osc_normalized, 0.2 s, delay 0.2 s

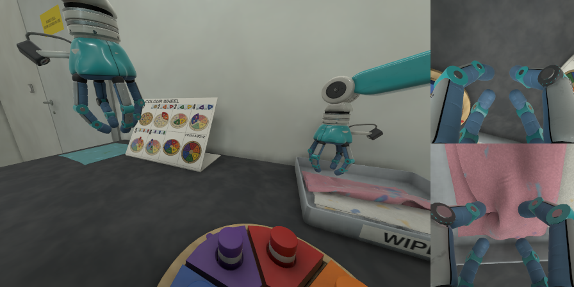R 541 -361 60, -5 2 -100, -27 96 3, 49, tips 0 -31 123, 31 0 123, 0 31 123, -31 0 123. L 447 154 205, 16 3 -99, 61 79 12, 27, tips 0 20 123, 20 0 123, 0 -20 123, -20 0 123. Base. Camera 171 -6 241, 96 -6 -27, -7 -100 0

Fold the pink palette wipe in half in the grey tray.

[-0.002, -0.003, -0.003, 0.000, 0.000, 0.000, 0.22, 0.000, 0.000, 0.000, 0.000, 0.000, 0.000, 0.000, 0.000, 0.000, 0.000, 0.000, 0.000, 0.000, 0.000, 0.000, 0.000, 0.000, 0.000, 0.57, 0.000, 0.000, 0.000, 0.000, 0.000, 0.000, 0.000, 0.000, 0.000, 0.000, 0.000, 0.000, 0.000, 0.000, 0.000]
